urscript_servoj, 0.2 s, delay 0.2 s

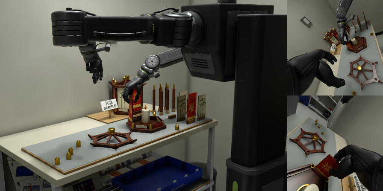R joints 77 19 -102 72 108 -34 -35, 552 45 145, -1 9 -100, 26 96 8, 21, tips 10 23 104, 17 56 105, 4 57 105, -8 34 55, -18 33 50. L joints 101 82 -106 122 90 -48 -2, 450 276 285, 0 -1 -100, -76 65 0, 54, tips 12 -6 105, 20 -72 105, 5 -73 105, -8 -34 55, -18 -33 50. Torso joints 823. Base. Camera -704 883 507, 79 -57 -22, -58 -81 0
servoj([1.3499, 0.3233, -1.7828, 1.2640, 1.8877, -0.5892, -0.6029]) # right
rq_move(190) # right
set_thumb([0.010, 0.023, 0.104]) # right
set_index([0.017, 0.056, 0.105]) # right
set_middle([0.004, 0.057, 0.105]) # right
set_ring([-0.008, 0.034, 0.055]) # right
set_little([-0.018, 0.033, 0.050]) # right
servoj([1.7596, 1.4344, -1.8430, 2.1279, 1.5675, -0.8346, -0.0297]) # left
rq_move(83) # left
set_thumb([0.012, -0.006, 0.105]) # left
set_index([0.020, -0.072, 0.105]) # left
set_middle([0.005, -0.073, 0.105]) # left
set_ring([-0.008, -0.034, 0.055]) # left
set_little([-0.018, -0.033, 0.050]) # left
set_torso([0.823])
set_base([0.000, 0.000, 0.0000])

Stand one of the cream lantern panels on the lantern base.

servoj([1.4642, 0.3681, -1.8357, 1.3737, 1.8788, -0.5722, -0.4627]) # right
rq_move(187) # right
set_thumb([0.013, 0.022, 0.104]) # right
set_index([0.019, 0.056, 0.105]) # right
set_middle([0.005, 0.057, 0.105]) # right
set_ring([-0.008, 0.034, 0.056]) # right
set_little([-0.018, 0.032, 0.050]) # right
servoj([1.7596, 1.4347, -1.8431, 2.1288, 1.5666, -0.8345, -0.0287]) # left
rq_move(81) # left
set_thumb([0.013, -0.005, 0.105]) # left
set_index([0.020, -0.073, 0.105]) # left
set_middle([0.005, -0.074, 0.105]) # left
set_little([-0.018, -0.033, 0.051]) # left
set_base([0.000, 0.000, 0.0002])
